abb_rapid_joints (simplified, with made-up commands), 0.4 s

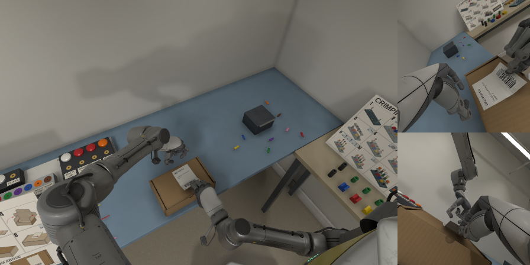R joints -3 10 -50 111 98 52 -102, 520 -1 101, 84 -2 -54, 54 -1 84, 0, tips 18 45 134, 18 57 135, 7 48 68, -11 46 60. L joints 73 31 -87 77 112 -41 -43, 653 -1 106, -7 0 -100, -4 100 1, 16, tips 16 -28 122, 18 -73 124, 7 -47 80, -11 -43 71. Torso joints 893. Base. Camera 194 191 927, 52 -33 -79, -53 -85 2
T_ROB_R: MoveAbsJ [-2.8,9.6,-50.3,111.0,97.9,51.9,-101.7], v10, fine, tool0;
T_ROB_R: g_MoveTo 0.0;
T_ROB_R: Set_thumb [17.7,44.9,133.5];
T_ROB_R: Set_index [17.9,56.8,134.5];
T_ROB_R: Set_middle [7.1,48.4,68.1];
T_ROB_R: Set_ring [-10.9,46.2,60.3];
T_ROB_L: MoveAbsJ [73.2,31.1,-87.5,76.5,111.7,-40.8,-42.7], v10, fine, tool0;
T_ROB_L: g_MoveTo 16.0;
T_ROB_L: Set_thumb [15.9,-27.9,122.3];
T_ROB_L: Set_index [17.6,-73.2,123.6];
T_ROB_L: Set_middle [6.6,-47.0,80.4];
T_ROB_L: Set_ring [-10.9,-43.2,71.4];
Set_torso [892.7];
Set_base [0.0,0.0,0.0];

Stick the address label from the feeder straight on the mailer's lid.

T_ROB_R: MoveAbsJ [-2.9,8.8,-50.4,110.5,97.2,52.8,-101.8], v10, fine, tool0;
T_ROB_R: g_MoveTo 0.2;
T_ROB_R: Set_thumb [20.5,54.4,130.0];
T_ROB_R: Set_index [18.8,48.3,131.1];
T_ROB_R: Set_middle [7.1,48.1,67.8];
T_ROB_R: Set_ring [-10.9,45.4,60.9];
T_ROB_L: MoveAbsJ [72.7,33.4,-94.2,86.1,106.0,-31.9,-34.9], v150, fine, tool0;
T_ROB_L: g_MoveTo 16.2;
T_ROB_L: Set_thumb [15.7,-28.5,122.3];
T_ROB_L: Set_index [16.8,-73.3,124.1];
T_ROB_L: Set_middle [6.5,-47.6,80.3];
T_ROB_L: Set_ring [-10.1,-43.2,71.5];
Set_base [0.0,-0.1,0.0];
